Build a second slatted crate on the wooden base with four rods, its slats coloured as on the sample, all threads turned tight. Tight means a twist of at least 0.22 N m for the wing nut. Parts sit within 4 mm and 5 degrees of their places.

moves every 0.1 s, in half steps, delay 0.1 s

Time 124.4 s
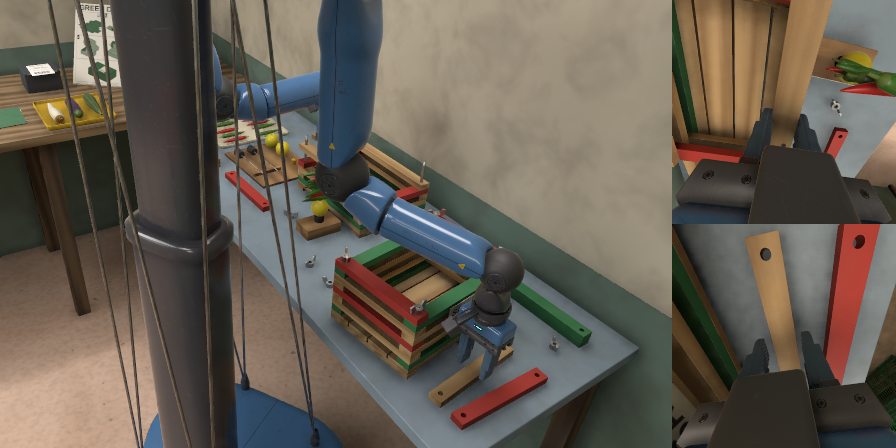C534 R576705443500600500564500423042e508623478 L507680587500600500417500444029e441617543

R500516500500500500460 L500532500501500498513
R500510500500500500460 L500516500
R501504498500500500460 L498506499500500500500
hold
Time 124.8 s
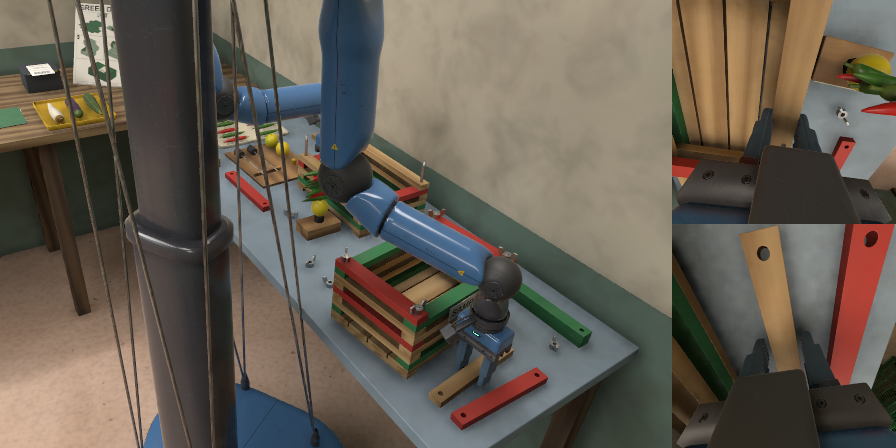C534 R576709443500600500564500423035e509623477 L507687587500600500417500444029e441617543

R500500500500500500470
hold
hold
L500500500
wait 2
R500488500 L500484500
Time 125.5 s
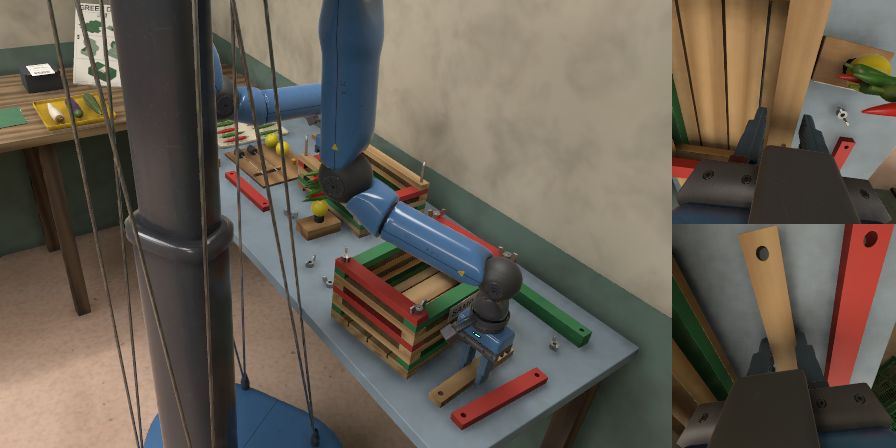C534 R576709443500600500564500423029e509623477 L507687587500600500417500444042e441617543

R500472500 L500464500
R500450500 L500438500
R498428499 L497416500
R497412500 L486406507500496500500
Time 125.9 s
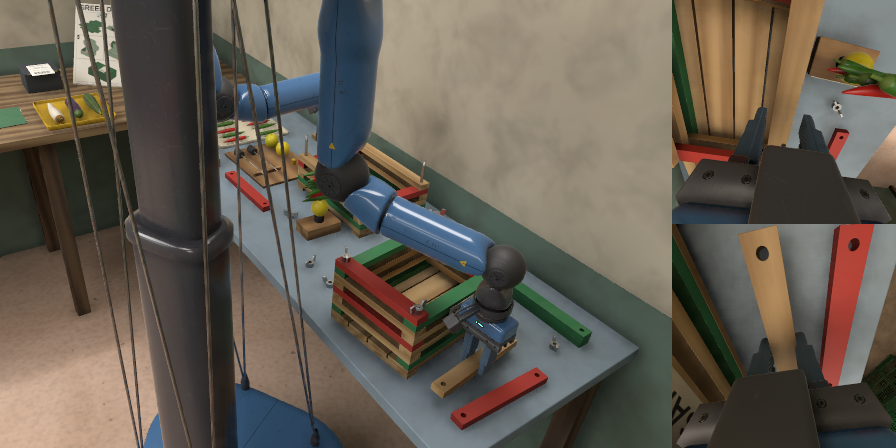C534 R576700443500600500564500423029e507623478 L507676587500600500417500444042e440617543

R500402500 L471410518500490500500
R500396500 L449434535499484502500
R500398500 L426464549499476502500
R499408502 L405488564500470500500
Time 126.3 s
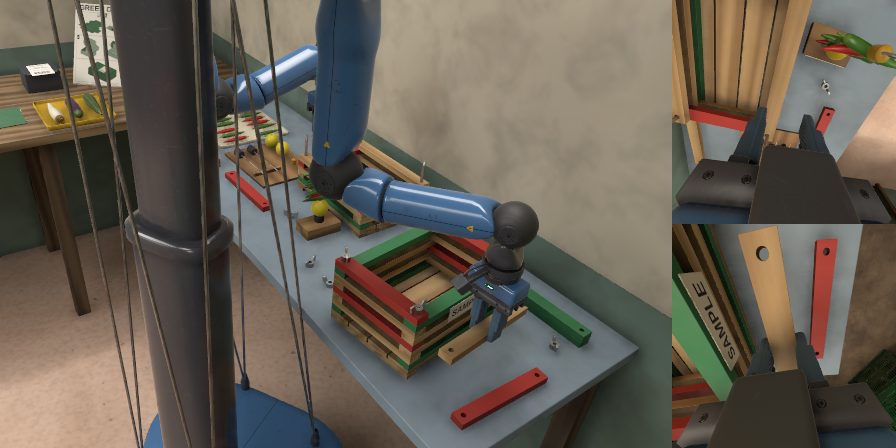C534 R576678443500600500564500423029e505623480 L499660592500600500423500436042e438617543

R499420502 L394504570500468500500
R500442500 L390510572499466502500
R501466498 L392510570499466502500
R501484498 L402510564502470501500
